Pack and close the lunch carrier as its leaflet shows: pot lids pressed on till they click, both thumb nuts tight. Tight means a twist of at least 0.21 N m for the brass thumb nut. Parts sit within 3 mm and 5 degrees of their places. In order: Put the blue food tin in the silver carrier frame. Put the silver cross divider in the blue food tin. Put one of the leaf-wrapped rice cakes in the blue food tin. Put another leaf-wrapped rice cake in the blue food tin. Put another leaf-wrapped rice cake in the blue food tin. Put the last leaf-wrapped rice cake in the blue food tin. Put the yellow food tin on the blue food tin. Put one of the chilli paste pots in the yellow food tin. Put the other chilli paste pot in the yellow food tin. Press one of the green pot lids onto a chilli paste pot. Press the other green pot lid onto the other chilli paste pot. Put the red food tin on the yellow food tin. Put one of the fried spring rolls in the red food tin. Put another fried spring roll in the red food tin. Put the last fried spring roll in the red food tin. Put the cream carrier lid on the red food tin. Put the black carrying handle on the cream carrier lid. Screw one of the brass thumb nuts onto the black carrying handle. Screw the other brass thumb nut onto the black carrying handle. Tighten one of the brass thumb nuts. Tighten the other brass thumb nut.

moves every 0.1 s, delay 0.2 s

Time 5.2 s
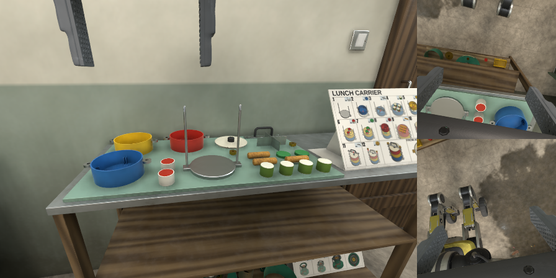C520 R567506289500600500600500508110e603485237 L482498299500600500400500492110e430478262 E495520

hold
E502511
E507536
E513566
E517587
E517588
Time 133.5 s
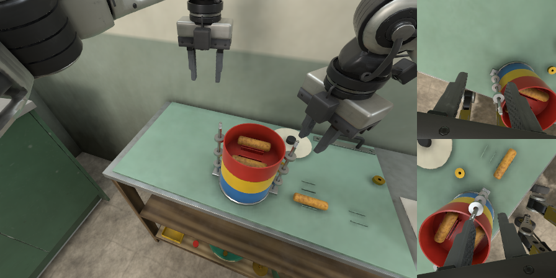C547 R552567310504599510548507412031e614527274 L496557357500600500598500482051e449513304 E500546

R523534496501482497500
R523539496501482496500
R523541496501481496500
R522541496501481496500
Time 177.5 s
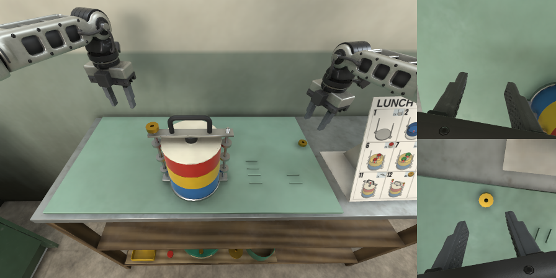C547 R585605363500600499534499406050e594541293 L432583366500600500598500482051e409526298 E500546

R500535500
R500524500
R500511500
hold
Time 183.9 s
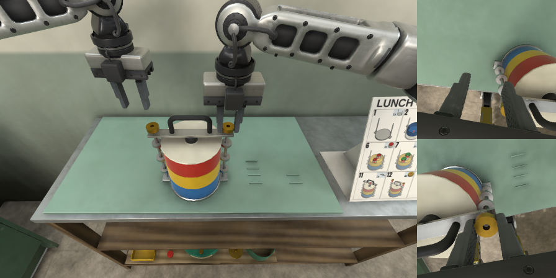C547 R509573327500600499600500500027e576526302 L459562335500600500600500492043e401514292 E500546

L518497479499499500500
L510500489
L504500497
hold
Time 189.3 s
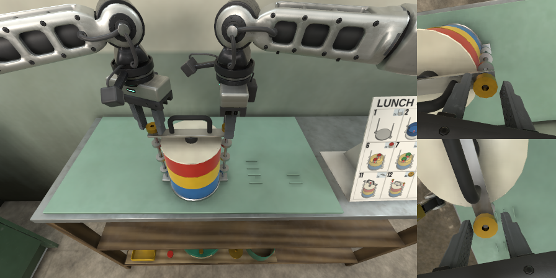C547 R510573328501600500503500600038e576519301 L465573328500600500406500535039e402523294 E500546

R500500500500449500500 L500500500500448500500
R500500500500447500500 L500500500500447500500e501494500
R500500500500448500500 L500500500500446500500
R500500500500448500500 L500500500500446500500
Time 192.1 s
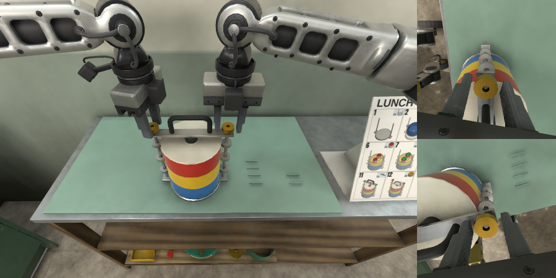C547 R509573327500600499600500497038e576526302 L465573328501600501523499597039e402515292 E500546

hold
R500500500500500500495
R500500500500503500500 L500500500500504500495
R500500500500522500500 L500500500500522500500
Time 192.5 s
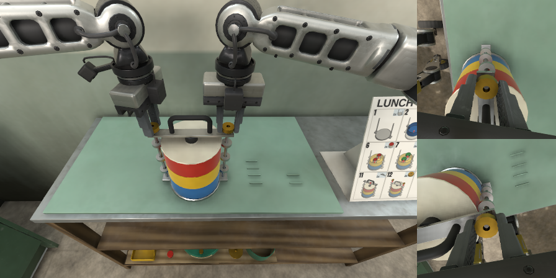C547 R509573327500600499600500496027e576526302 L465573327500600500523499597028e402515292 E500546

R500501500500541500500 L500500500500542500500
R500501500500550500500 L500500500500552500500
R500501500500552500500e501495500 L500500500500554501500e501501501
R500501500500553500500 L500500500500554501500
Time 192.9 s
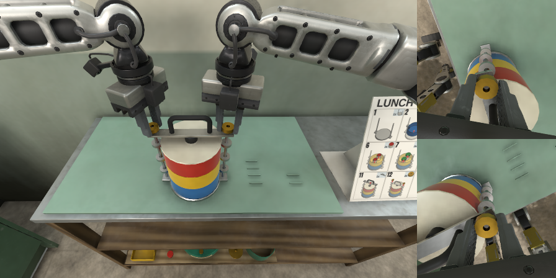C547 R509573327499600499590500457027e577526302 L465573327501600500561499579027e402517293 E500546

R500500500500553500500 L500500500500554500500
R500500500500553500500 L500500500500554500500
R500501500500552500500 L500500500500554500500
R500501500500552500500 L500500500500554500500
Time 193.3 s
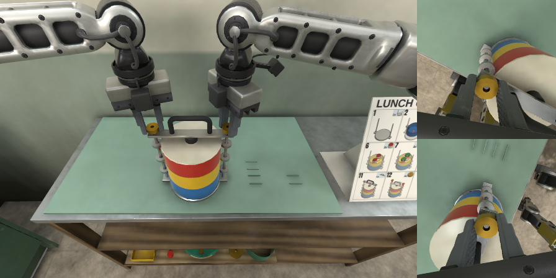C547 R509574327499600500523500403027e577525301 L465573327500600500600500501027e402518293 E500546

R500501500500553500500 L500500500500554500500e500501500
R500501500500553500500 L500500500500554500500
R500501500500552500500 L499500500500554500500
R500501500500552500500 L499500500500554500500
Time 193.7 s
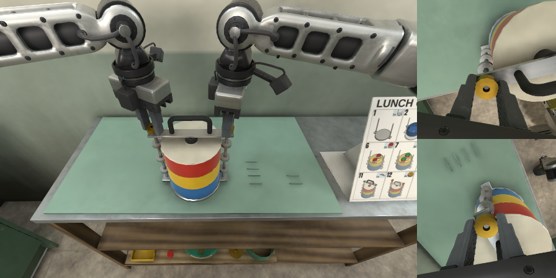C547 R509573327499600501456500410027e577524301 L465573328500600500576500436027e402519293 E500546

R500501500500553500500 L499500500500553500500
R500501500500553500500e499496500 L499500500500553500500
R500500500500553500500 L499500500500554500500
R500501500500552500500 L499500501500554500500e500500500
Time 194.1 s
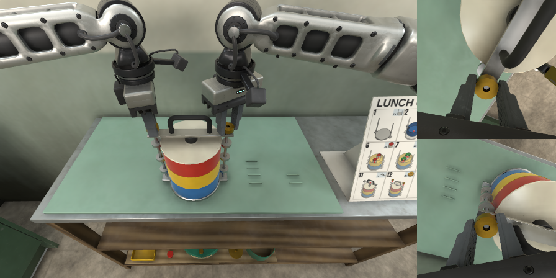C547 R509573327500600501406500467027e577523302 L465573327500600499507499400027e402521294 E500546

R500501500500552500500 L499500501500554500500
R500501500500553500500 L499500501501554500500
R500501500500553500500 L499500501501554500500
R500501500500552500500 L499500501500554500500
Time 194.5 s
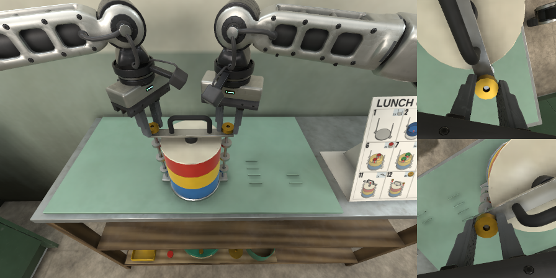C547 R509573327501600501415500552027e576522302 L465573327500600500425500433027e402522294 E500546

R500501500500552500500e501495499 L499500501500554500500
R500501500500553500500 L500500501500554500500
R500500500500549500500 L500500501500550500500e500499500
R500500500500531500500 L500500501500531500500
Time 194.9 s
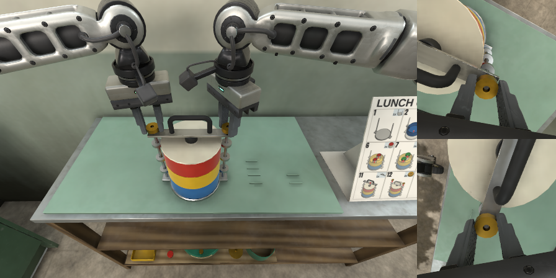C547 R509573327501600500476500597027e576520301 L465573327500600500400500508027e402524294 E500546

L500500501500511500500
hold
R500500500500500500500
R500500500500500500514 L500500501500500500515
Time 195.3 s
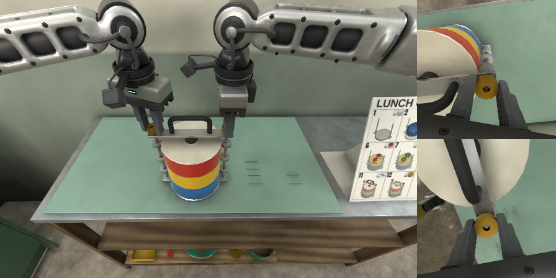C547 R509574327501600500504500600027e576520301 L465573327500600500406500535027e402523294 E500546

R500500500500500500511 L500500501500500500511
hold
hold
R500500500500496500500 L500500500500496500500
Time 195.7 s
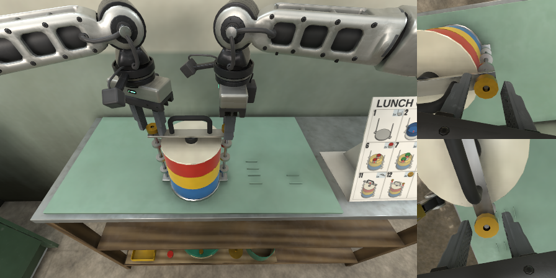C547 R509574327501600500504500600038e576520301 L465573328500600500406500535038e402523294 E500546

R500500500500478500500 L500500500500478500500
R500500501500459500500 L500500500500458500500
R500500500500450500500 L500500500500449500500
R500500500500448500500 L500500500500448500500
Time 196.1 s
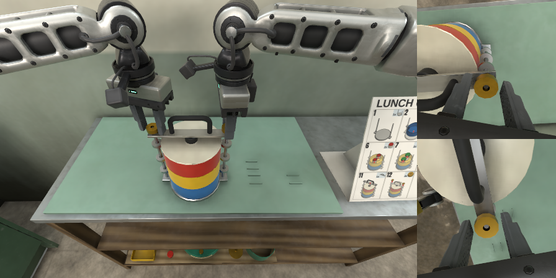C547 R509574327501600500481500598038e576521301 L465573328500600500401500514038e402523294 E500546

R500500500500447500500 L500500500500448500500
R500500501500447500500 L500500500500447500500e501495500
R500500500500448500500 L500500500500447500500
R500500500500448501500 L500500500501448500500
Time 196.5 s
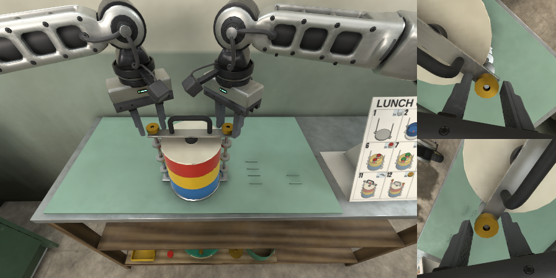C547 R509574327501600501418501557038e576522302 L465573328500600500420499440038e402522294 E500546

R500500500500447501500 L500500500501448500500
R500501500500447500500 L500500500500448500500
R500500500500448500500 L500500500500447500500e500494499
R500500500500448500500 L500500500500447500500
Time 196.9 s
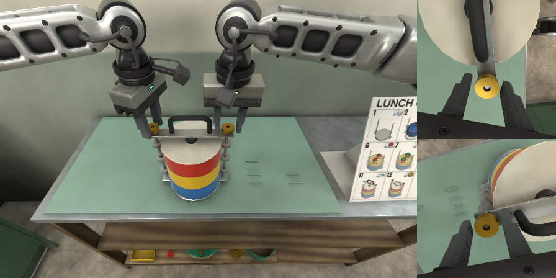C547 R509574327500600501404500472038e577524301 L465573328500600500496500400038e402521294 E500546

R500500500500448500500 L500500499500448500500
R500500500500448500500 L500500500500448500500
R500500500500447500500e500499500 L500500500500448500500
R500500500500447500500 L500500500500447500500
